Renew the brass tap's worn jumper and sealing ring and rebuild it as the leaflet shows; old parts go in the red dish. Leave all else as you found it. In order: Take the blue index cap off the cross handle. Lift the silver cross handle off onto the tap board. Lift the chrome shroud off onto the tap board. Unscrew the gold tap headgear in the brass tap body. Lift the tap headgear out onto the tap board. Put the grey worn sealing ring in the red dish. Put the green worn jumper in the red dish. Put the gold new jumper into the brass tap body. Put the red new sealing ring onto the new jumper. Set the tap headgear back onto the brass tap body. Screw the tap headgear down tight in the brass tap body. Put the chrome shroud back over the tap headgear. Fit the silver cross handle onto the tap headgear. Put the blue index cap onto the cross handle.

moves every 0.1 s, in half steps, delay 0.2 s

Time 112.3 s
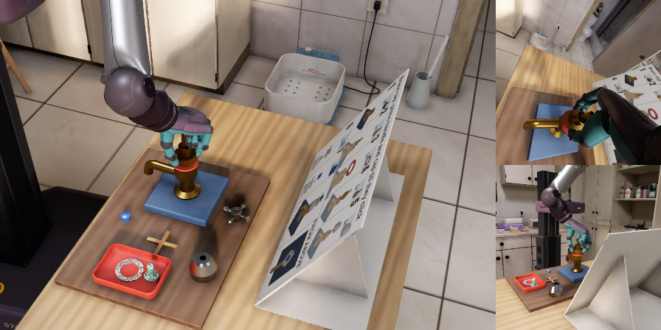C543 R476704477500600500579500561033t515521624i524570626m507570626r490543556l478542551e446598525

R497502500500634500500
R496500502497634500500e511462586
R496500502497634500500
R497502500499634501500
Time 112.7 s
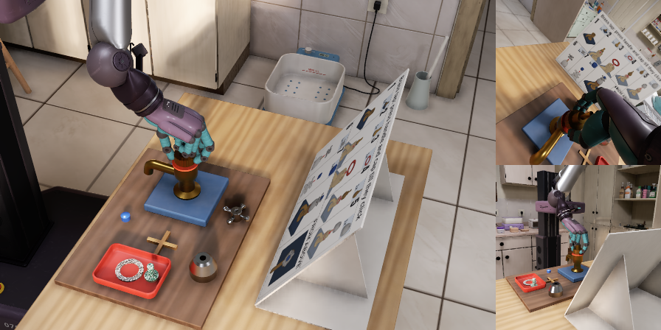C543 R476704477500600500599500485033t515521624i524570626m507570626r490543556l478542551e446587535

R499502501500634500500t504532489
R499500501500634500500
R499500501497632500500
R499500501499632501500e517522523
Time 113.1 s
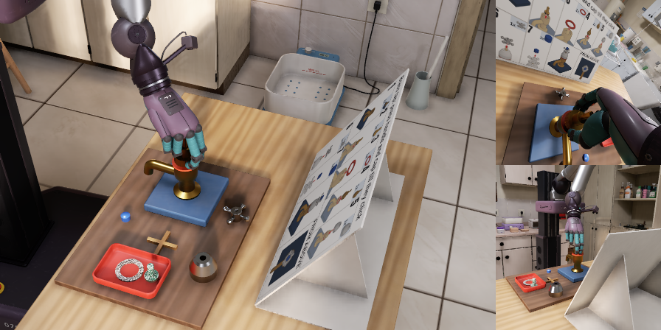C543 R476704477500600500558500419033t515521624i524570626m507570626r490543556l478542551e448583549

R499500501499632501500
R500502500500634500500e520546478
R500502500500634500500
R500500500500634500500
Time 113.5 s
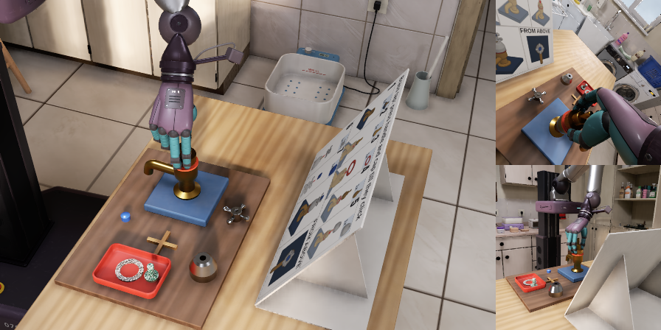C543 R475704477501600500482500402033t515521624i524570626m507569626r490543556l478542551e450585555

R500502500501632501500
R501502499501632501500
R500502497501632501500
R500502497500632500500
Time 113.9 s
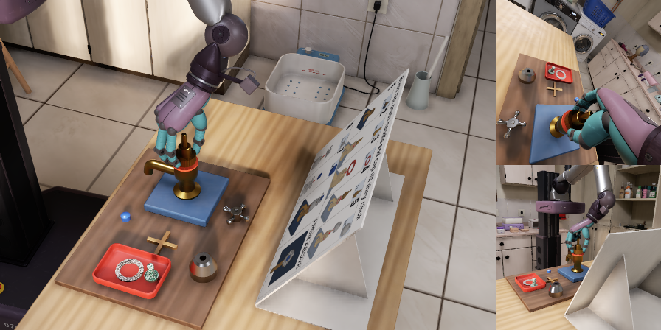C543 R475704477501600499417500445033t515521624i524570626m507569626r490543556l478542551e454596548

R499502499501634499500
R497500497501628499500t505532490
R497500497501604499500
R497502497500576500500e480524451
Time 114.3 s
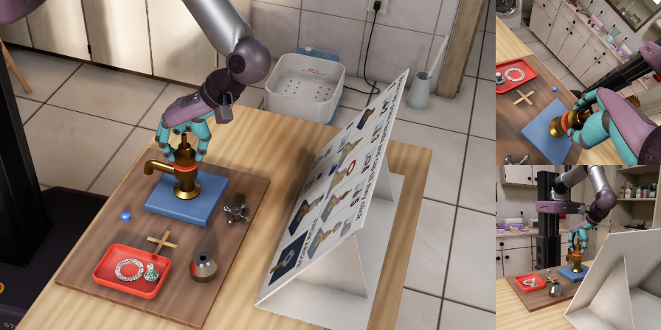C543 R475704478500600499402500521033t516521624i524570626m507569626r490543556l478542551e453609533

R497502497500552500500e501532490
R497500497500532500500e509528508
hold
hold
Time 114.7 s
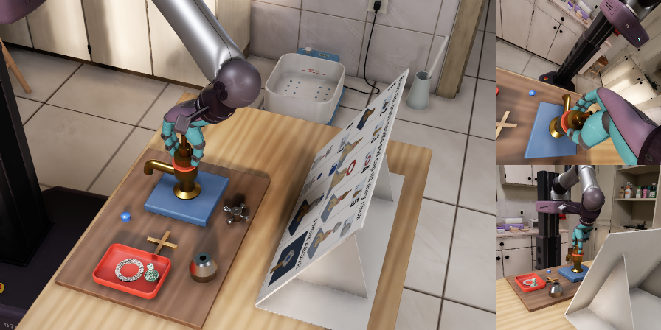C543 R476704478500600500426500568033t517521624i524570626m507569626r490543556l478542551e450615523

hold
hold
R497502497t502525493i498486496m499490496
Rt500509499i499495499m500496499
Rt500499500i500501500m500501500
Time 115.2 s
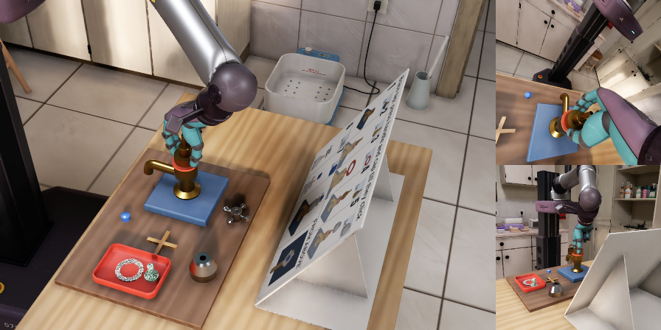C543 R476704478500600500431500572033t517521624i524570626m507569626r490543556l478542551e451617524

Rt500497500i500503500m501503500
Rt501495500i500505500m501505500
Rt500492499i500509499m500510499r500498503l500498504
Rt499495500i500506500r500496505l500499503
Rt499499500i500503500m499504500r500499505l501498506
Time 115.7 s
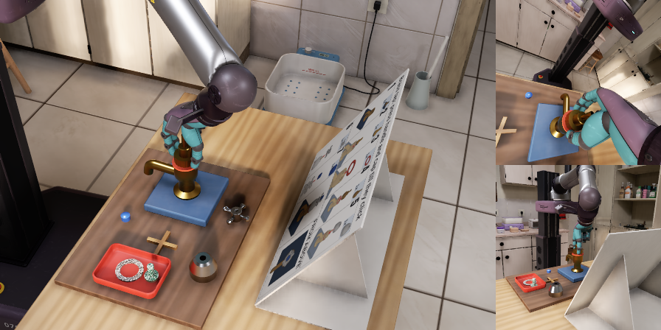C543 R475704477500600500431500572042t517516625i524575626m508574626r490543556l478542551e451617524

Rt499502500r500499503l501499502
Rm499498500r500500502l500500502
R497502500r500500502l500500502
Rr500500502
R496502502500496500500r500500502
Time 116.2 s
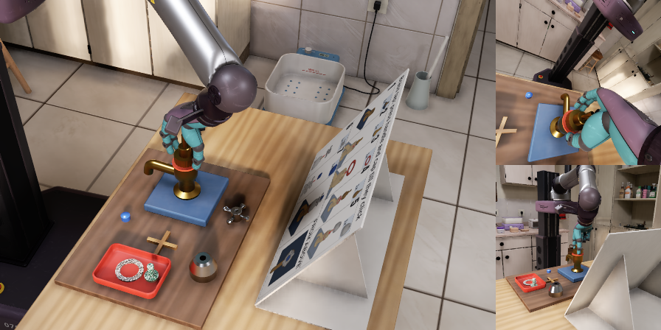C543 R475704477500600500431500572050t516514624i524579626m507580626r490541561l479540556e451617524

R496500502500478500500r500500502l500500502
R497500503500452500500r500500502
R499500501500418500500r500500502
R499502501500390500500l501500501
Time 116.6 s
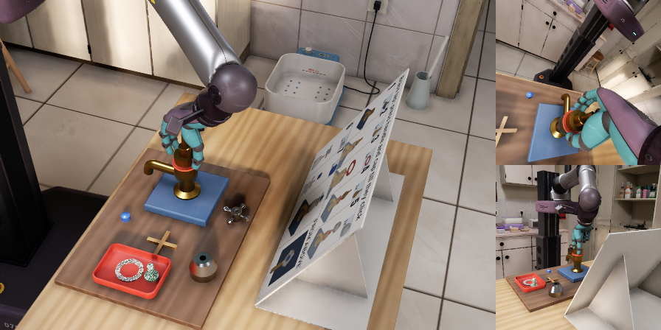C543 R475705477500600500430500571049t515514624i524579626m506579625r490540564l478540558e451617525

R499500501500374500500
R499498501500366500500
R499498501499364501500
R497498500499364501500
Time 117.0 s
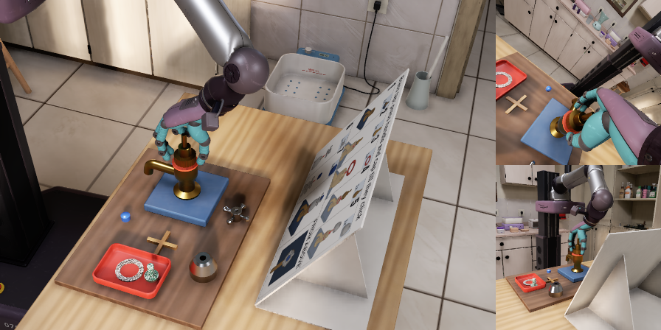C543 R475705477500600500404500530049t515514624i524579626m506579625r490540566l479539560e456614537

R497498500499364501500
R497498500499364501500
R499500501497364500500
R497500503499364499500
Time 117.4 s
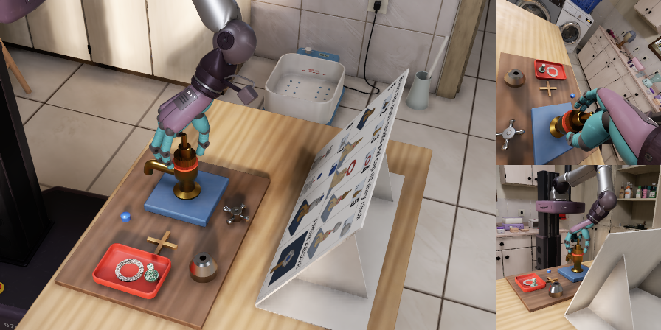C543 R475705477500600501418500443049t515515624i524579626m506579625r490540566l479539560e458602556

R497500503499364499500
R497500503500364500500
R499502501500364500500
R499502501501366499500
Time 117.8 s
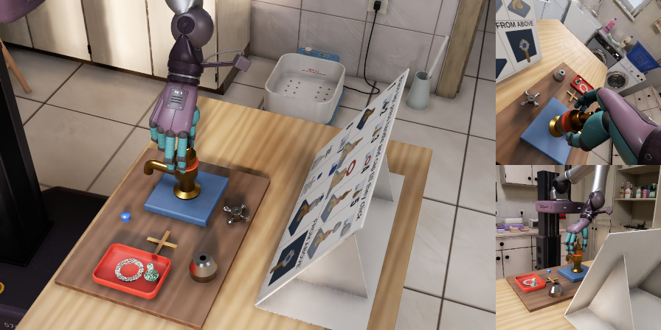C543 R475705477500600500484500401049t515515624i524579626m506579625r490540566l479539560e453590561

R499500501500370497500e420446350
R500498503501376496500e412462348
R500498503501380496500e415480362
R500496500503384497500e445504397
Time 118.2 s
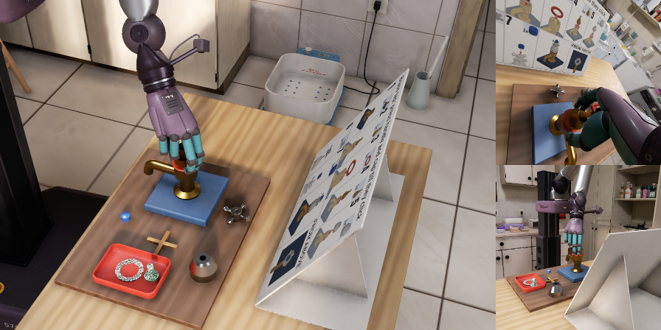C543 R475705477498600499560501420049t515515624i524579626m506579625r490540566l479539560e443579542

R499498499503384497500
R497502503503378500500
R493502502503372500500
R492502500501366501500
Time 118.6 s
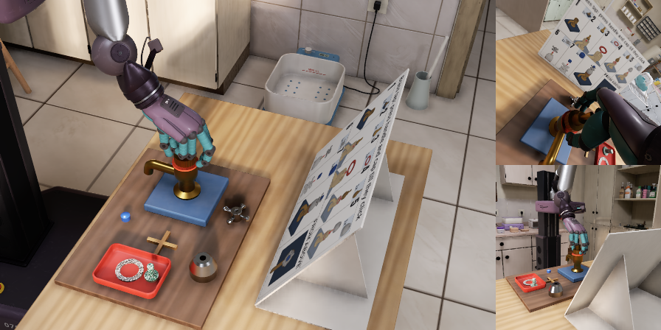C543 R476704477500600498595500469049t515515624i524579626m506579625r490540566l479539560e433578523

R493502499501364501500
R493502499503364503500
R496502499503366503500
R496502499501366501500
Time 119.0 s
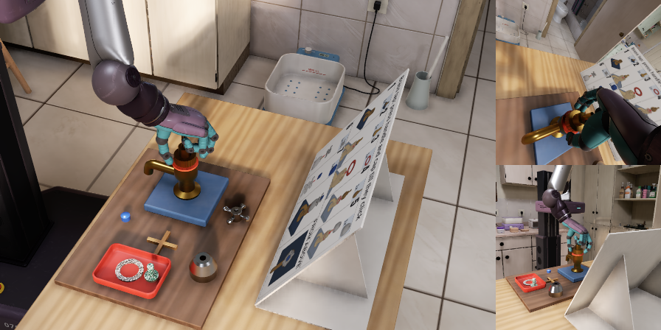C543 R476704477501600499590500544049t515515624i524579626m506579625r490540566l479539560e434588515

R496502499501366501500
R497502500500366503500
R499502501500366503500
R499502501499364501500
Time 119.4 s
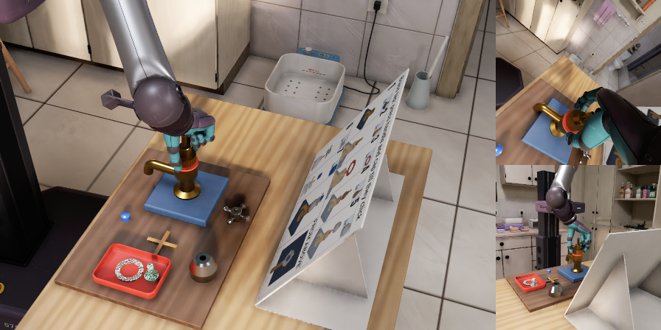C543 R475704477501600499521500598049t515515624i524579626m506579625r490540566l479539560e439602512

R500500500500372503500e551550560
R500500500500394503500e552540573
R499500501500424503500
R499500501500456500500e527514541
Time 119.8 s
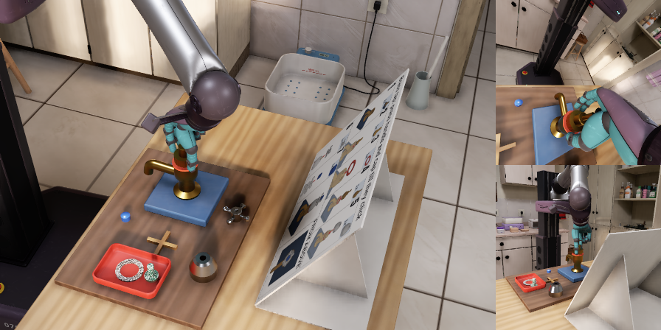C543 R475705477501600499452501588049t515515624i524579626m506579625r490540566l479539560e447613518

hold
hold
Rt500505500i500495499m500495500
hold
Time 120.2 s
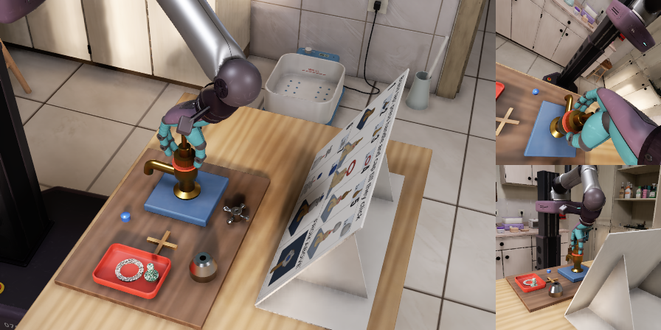C543 R475705477500600500419500559049t515515624i524579626m506579625r490540566l479539560e452616527

Ri500495500m500495500
Rt500504500i500496500m500495500
Ri500496500
Rt500502500i500499500m500499500
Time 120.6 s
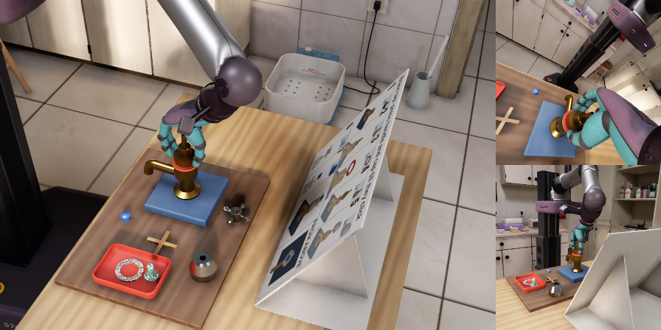C543 R475705477500600500419500559040t515519624i524574625m506574625r490540566l479539560e452616527

Rt501512498i499495499m500495498r500500498l500500498
Rt502523494i499491498m500490496r500500497
Rt502527492i499488497m500488495l501500497
Rt502524494i499490498m500489497r500500497
Rt501524493i499488497m500488496r500500497l501500498
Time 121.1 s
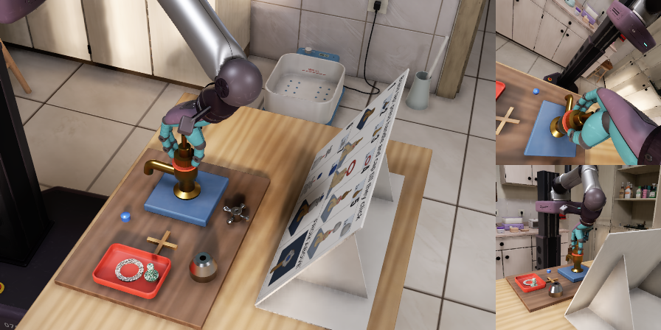C543 R475705477500600500419500559034t516521624i523571625m506571625r490540564l479540558e452616527

Rt502526493i498487497m499487496r500500497l500500498
Rt501520495i499491498m500490497r500500497l500500498
Rt501516497i499493499m500492498l500500498
Rt501514497i499494499m500493498r500501497l500501498
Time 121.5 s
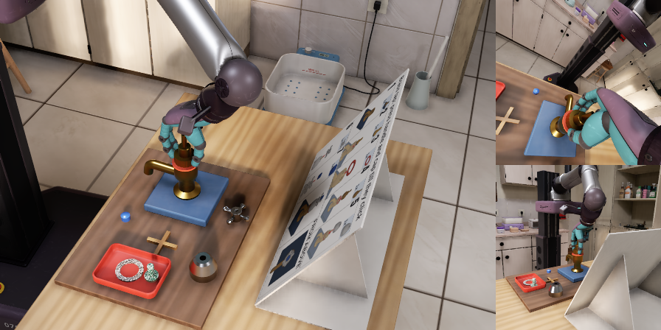C543 R475705477500600500419500559033t515521624i524570625m506570625r490540561l479540555e452616527

R497500500500502500500l500501498
R497500500500518500500t501521495i499491498m500490497l500501498
R497500500500542500500t501522495r499501498
R497500500500576500500t502523495i499489498m500489497l500501499
